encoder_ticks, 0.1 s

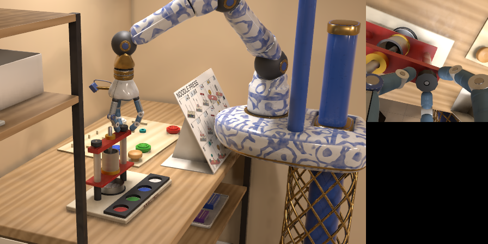R joints -66 41 -30 86 21 58 134, 428 378 197, 2 0 -100, -22 -97 0, 37, tips 0 -26 146, 23 13 147, -24 13 147. Torso joints 592. Base. Camera -263 1782 725, 32 -90 -31, -94 -34 3
1299,2513,1712,3027,2289,2707,3575,37,0,-26,146,23,13,147,-24,13,147,592,0,0,2048

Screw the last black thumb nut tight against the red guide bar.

1333,2501,1768,3028,2243,2695,3303,37,0,-27,146,23,13,147,-24,13,147,593,0,0,2048
